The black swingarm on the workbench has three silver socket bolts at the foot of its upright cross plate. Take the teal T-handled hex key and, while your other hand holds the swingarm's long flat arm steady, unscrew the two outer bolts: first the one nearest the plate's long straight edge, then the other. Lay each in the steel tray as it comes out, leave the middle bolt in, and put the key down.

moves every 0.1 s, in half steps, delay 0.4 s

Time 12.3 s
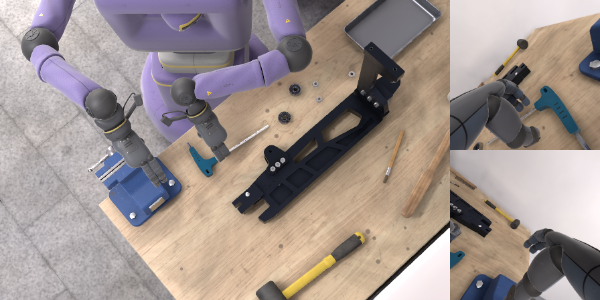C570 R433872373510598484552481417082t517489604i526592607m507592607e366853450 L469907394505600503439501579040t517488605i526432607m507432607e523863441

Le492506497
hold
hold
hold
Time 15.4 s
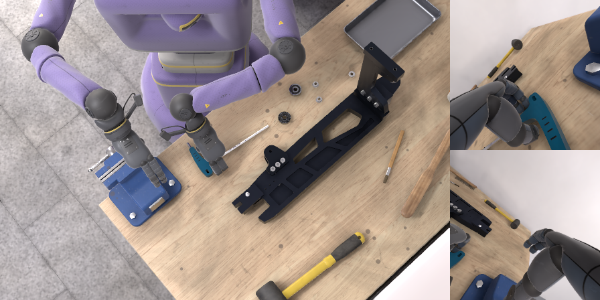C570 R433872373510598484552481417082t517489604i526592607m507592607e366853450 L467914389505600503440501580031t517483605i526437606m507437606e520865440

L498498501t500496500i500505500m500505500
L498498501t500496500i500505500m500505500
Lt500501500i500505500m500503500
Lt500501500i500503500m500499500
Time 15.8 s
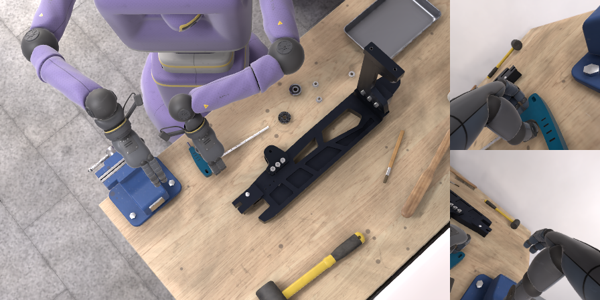C570 R433872373510598484552481417082t517489604i526592607m507592607e366853450 L467914389505600503440501580021t517480605i526443606m507443606e520865440

L499498503t501485496i500509496m500505498
Lt503469489i500517491m500509496
Lt505461480i500524485m500514493
Lt505463481i500524485
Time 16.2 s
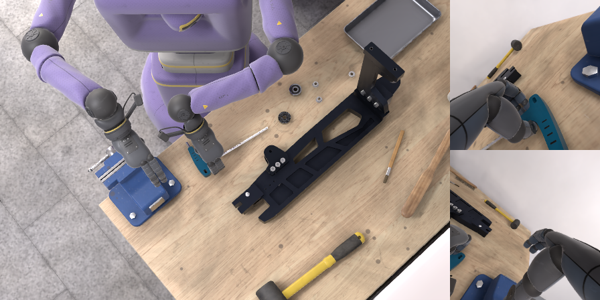C570 R433872373510598484552481417082t517489604i526592607m507592607e366853450 L466914388505600503440501580017t517479606i526447607m507447607e519865440

Lt505463481i500526485m500515493
hold
hold
L501492502
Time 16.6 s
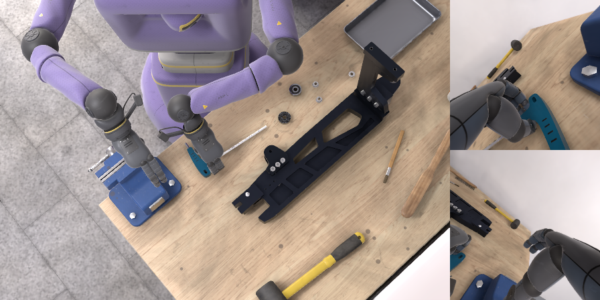C570 R433872373510598484552481417082t517489604i526592607m507592607e366853450 L466914389505600503440501580011t517475605i526448606m507448606e519865440

L502486504
L503476505
L505470506
L516462506
L530458508497498499500
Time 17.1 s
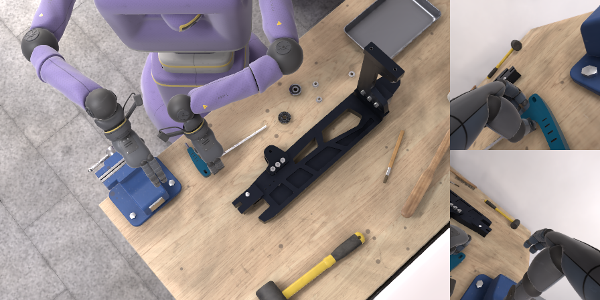C570 R433872373510598484552481417082t517489604i526592607m507592607e366853450 L466913388505600503440501580011t517475605i526448606m507448606e519864440

L548456513495496498500e538474511
L562456515493494499500
L574458516493492499500e562468524
L579462518492492497500e565466529
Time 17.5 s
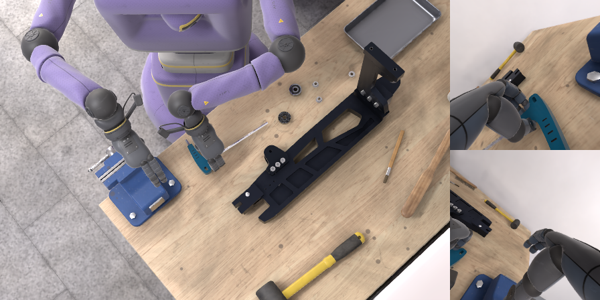C570 R433872373510598484552481417082t517489604i526592607m507592607e366853450 L469907389505600502440501580011t517475605i526448606m507448606e523861441

L585466520490492498500e569474534
L587474521490492498500e570488535
L589480520492492497500
L586486519491492495500
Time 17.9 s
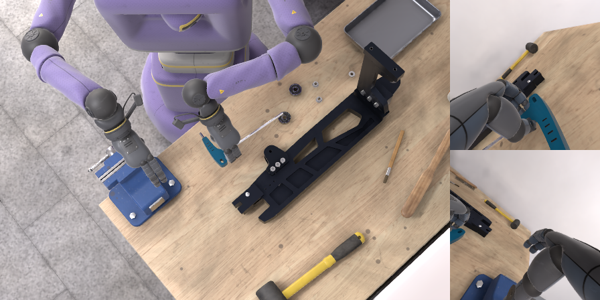C570 R433872373510598484552481417082t517489604i526592607m507592607e366853450 L483898392506600497436506577011t517475605i526448606m507448606e536854446

L577488519492494497500
L566488517493494499500
L548490513495494498500
L530494508
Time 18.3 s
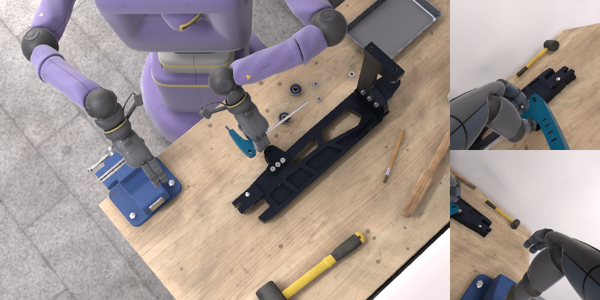C570 R433872373510598484552481417082t517489604i526592607m507592607e366853450 L504894396509599490431513571011t517475605i526448606m507448606e552853454

hold
L502496504
hold
L499496503
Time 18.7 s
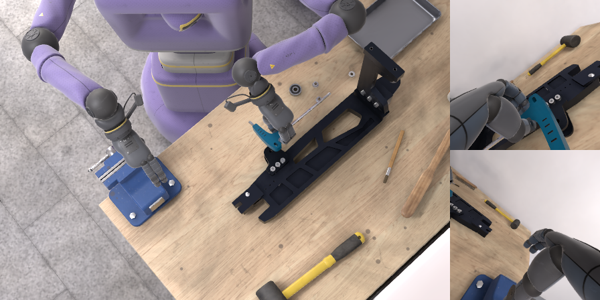C570 R433872373510598484552481417082t517489604i526592607m507592607e366853450 L515892398510599486429517569011t517475605i526448606m507448606e560854460

Rt501500500 L499496503498500501500
Rt520513502i500507498m500507498
Rt544538495i500516495m500516495
Rt549563479i500528487m500528487
Rt526576463i500529482m500529482
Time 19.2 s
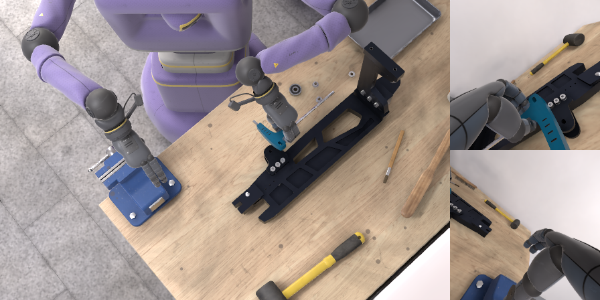C570 R433872373510598484552481417082t517489604i526592607m507592607e366853450 L516892398510599487429517568011t517475605i526448606m507448606e560854461

Rt494568461i500518487m500518487
Rt482542475i500509492m500509492
Rt483519490i500505495m500505495
Rt491505500i500504496m500504496
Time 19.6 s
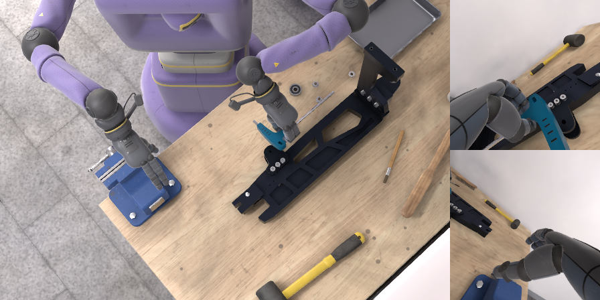C570 R433872373510598484552481417057t571546588i526618595m507618595e366853450 L516892398510599486429517568011t517475605i526448606m507448606e560854461

R500498504t495502501
R509500509499500498500 L502496504500502500500
R518504516496500497500 L504496505501506502500
R536508525495500498500t498501500i500501499 L509494509504510505500
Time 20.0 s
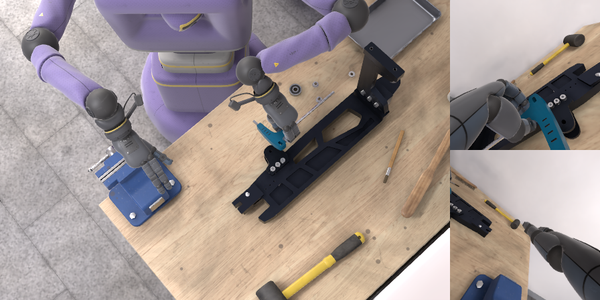C570 R433872373510598484552481417025t555587563i526628587m507628587e366853450 L516892398510599486429517568011t517475605i526448606m507448606e560854461

R554514534494500496500t497501500 L512494512506514508500e522496523
R571520542493500494500 L518494514508520512500
R576526544490500494500t499500500i500499500 L520494515508522512500
R573534536490500494500 L518494516507520510500
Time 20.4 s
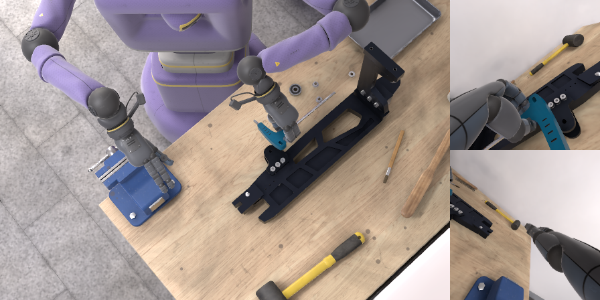C570 R436873375511598483552479417026t553588563i526630585m507630585e366854450 L516892398508599487431516571011t517475605i526448606m507448606e563855463

R565546525493500494500t501500500 L515494513507518510500
R555560509494500496500t500501500 L509494509505512506500
R547570497494500496500t501500500 L505496506504508503500
R542574491494500496500
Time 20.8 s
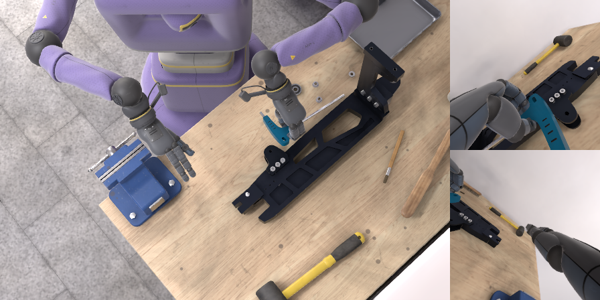C570 R453879383515596476551472419026t550588563i526630585m507630585e370856449 L521892401498600492442505581011t517475605i526448606m507448606e569855470

R541574489496500495500t499500500
R540570486496500497500t500500499
R536566483496500497500t499500500
R530556479
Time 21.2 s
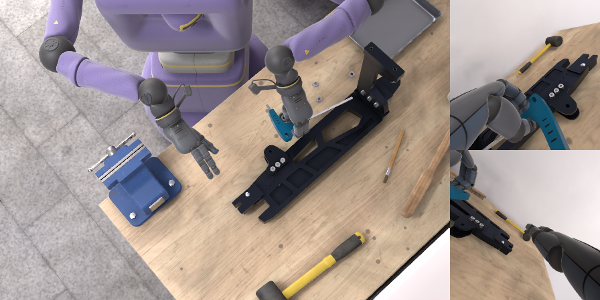C570 R464894383517594472550467420026t552588563i526630585m507630585e378864447 L522891402494600496448501585011t517475605i526448606m507448606e572856474

R521548479
R513534485
R506524490 L499496503
R502520495
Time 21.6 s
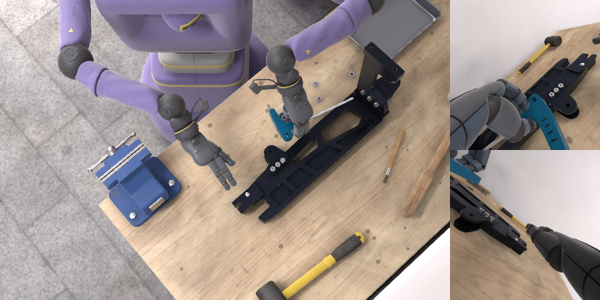C570 R472908379519594470550465421026t551588563i526630585m507630585e387873447 L522891402494600496448501585011t517475605i526448606m507448606e572856473

R502516499
R500514500
R499514503
R499516503
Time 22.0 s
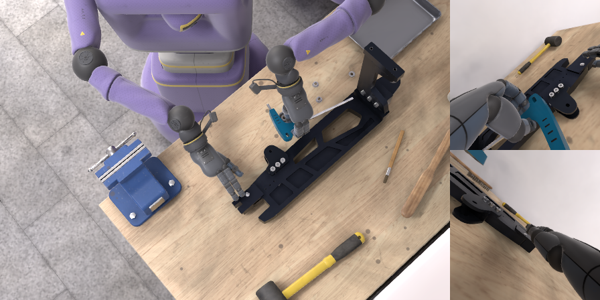C570 R475916375519593470549464421026t551588563i526630585m507630585e392877448 L522891402495600496448501585011t517475605i526448606m507448606e572856474

R499514503
R498516501
R498516501i500499502
R499514503
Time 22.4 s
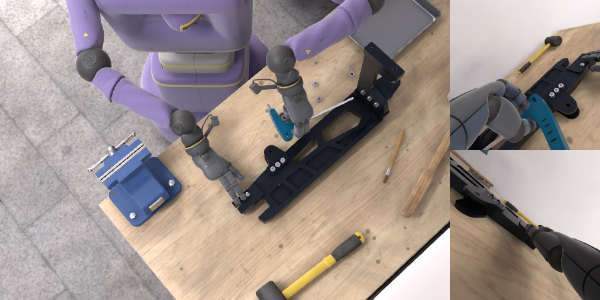C570 R475919375519593470549464421026t551588563i526630584m507630584e393879448 L522891402495600496448501585011t517475605i526448606m507448606e572856474

R499514503
Ri500497504
hold
R497508504i500496505m500496505
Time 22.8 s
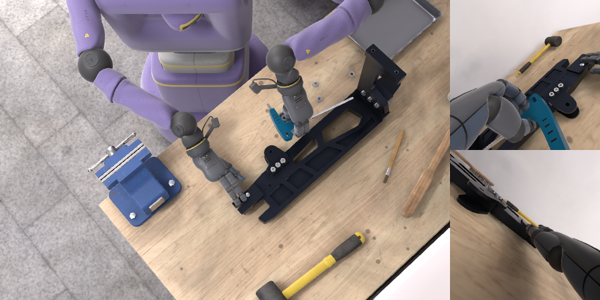C570 R476921374521593468549462421029t551588563i526633581m507633581e394880449 L522891403495600496448501585011t517475605i526448606m507448606e572856474

Ri500495506m500495506
Ri500495507m500495507
R497510504i500494508m500494508
R497512504i500493508m500493508
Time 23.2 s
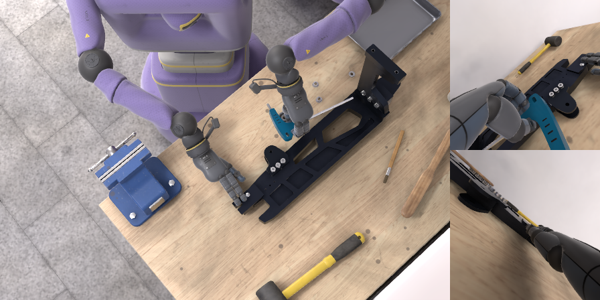C570 R476922374521592468549461422030t551588563i526633580m507633580e394881449 L522891403495600496448501585011t517475605i526448606m507448606e572857473

R497514504i500492510m500492510
R497518504i500492509m500492509
R496520506
R496522506i500491510m500491510
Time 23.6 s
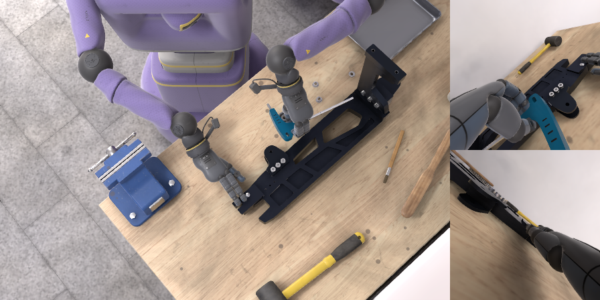C570 R476921374521592467549461422029t551588563i526633581m507633581e394881449 L522891403495600496448501585011t517475605i526448606m507448606e572857473

hold
hold
Ri500490511m500490511 L504498500500498500500
L510498498502494499500
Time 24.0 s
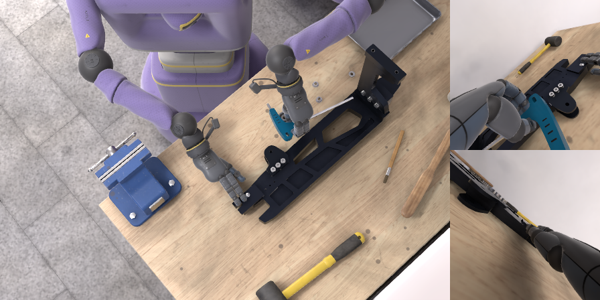C570 R476922374522592466549460422029t551588563i526633581m507633581e394882449 L522891403495600496448501585011t517475605i526448606m507448606e572857473

Ri500489511m500489511 L515498495502492499500
L520498495503490496500
Ri500490511m500490511 L520498495503490496500
Ri500489512m500489512 L515498495501492497500
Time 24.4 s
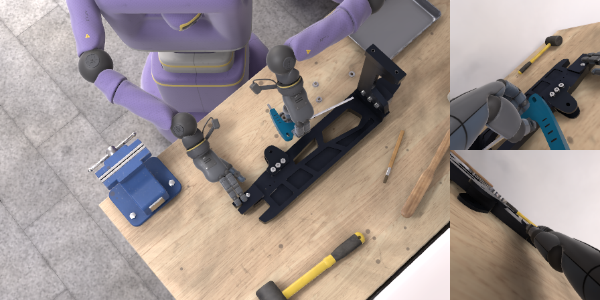C570 R476922374522591466548459422028t551588563i526632581m507632581e394882449 L523891402495600496446501584011t517475605i526448606m507448606e572857473

L514498498501494497500
L511500499502496499500
Ri500488513m500488513 L507500501
L505500502
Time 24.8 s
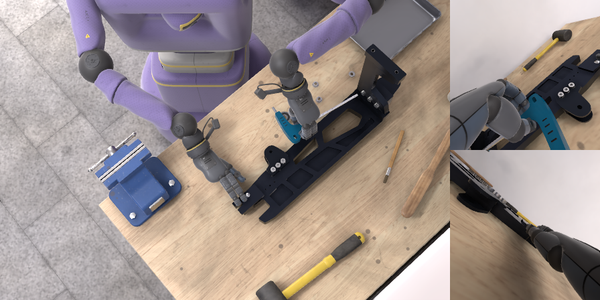C570 R476922374522591466548459422028t551588563i526632581m507632581e394882449 L527892401497600497441500580011t517475605i526448606m507448606e572857473

Ri500488513m500488513 L504498503
Ri500487514m500487514 L503498501
R494522507 L503500501
Ri500486514m500486514
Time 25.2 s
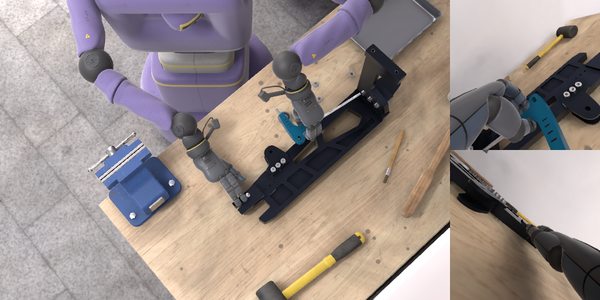C570 R476921374522591466548459423028t551588563i526631582m507631582e394882449 L530892401497600498439500579011t517475605i526448606m507448606e572857474

Ri500486515m500486515 L501500502
L501498502
Ri500486514m500486514 L501498502
Ri500488512m500488512
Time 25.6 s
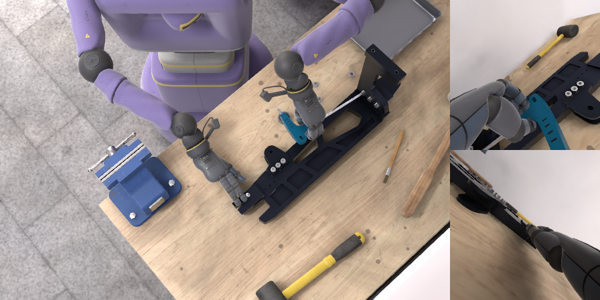C570 R476921374523591466548459423027t551588563i526631583m507631583e394882449 L530893401497600498439500579011t517475605i526448606m507448606e572857474

Ri500488512m500488512
hold
hold
L503498501
L504498503
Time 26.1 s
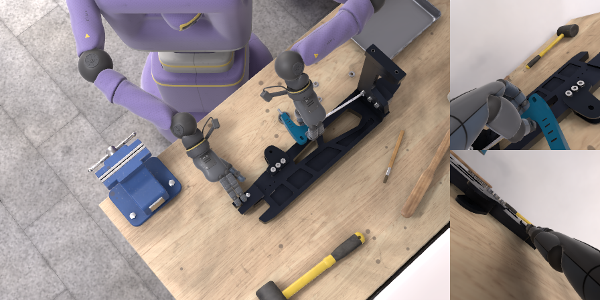C570 R476921374523591465548459423027t551588563i526630584m507630584e394881449 L531893401497600498439500579011t517475605i526448606m507448606e573858474

Ri500487513m500487513 L504500503
L506500504
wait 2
L496500497
Ri500487512m500487512 L490496494498500501500
L490474502490504511500
L496452515484508523500
